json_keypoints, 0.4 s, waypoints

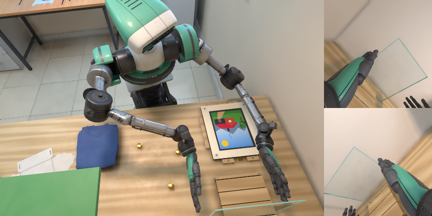R 741 47 184, 73 66 -15, 63 -75 -20, 30, tips 55 104 74, 27 143 97, 5 154 102, -18 145 97, -40 123 85. L 775 204 159, 35 -94 -1, -94 -35 -2, 28, tips 56 -104 74, 27 -143 97, 4 -151 106, -18 -144 98, -40 -123 85. Base. Camera 859 -146 922, -55 14 -82, 33 94 -6
{"right": {"points": [653.2, -32.4, 201.7, 725.6, 65.7, 189.0, 757.2, 28.3, 178.7], "thumb": [55.3, 103.6, 74.2], "index": [26.8, 143.4, 96.7], "middle": [4.7, 153.8, 101.6], "ring": [-17.9, 144.5, 97.4], "little": [-39.7, 122.6, 85.5]}, "left": {"points": [733.2, 316.7, 160.4, 752.7, 195.9, 158.9, 797.4, 212.5, 160.0], "thumb": [55.7, -104.2, 74.0], "index": [26.8, -143.2, 97.0], "middle": [4.1, -150.6, 105.7], "ring": [-18.0, -144.3, 97.7], "little": [-40.3, -123.2, 84.8]}, "base": [0.0, 0.0, 0.000]}

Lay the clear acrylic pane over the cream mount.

{"right": {"points": [700.0, -27.3, 199.2, 771.6, 71.4, 187.4, 803.5, 34.6, 177.6], "thumb": [54.9, 103.9, 74.3], "middle": [4.6, 153.4, 101.6], "ring": [-18.0, 144.6, 97.3], "little": [-39.9, 123.4, 84.6]}, "left": {"points": [771.3, 288.8, 163.9, 790.8, 168.1, 163.3, 835.5, 184.6, 164.6], "thumb": [56.2, -103.5, 74.7], "index": [27.0, -142.9, 96.7], "middle": [4.1, -153.5, 101.5], "ring": [-17.6, -144.1, 97.9]}, "base": [0.1, 0.1, 0.000]}
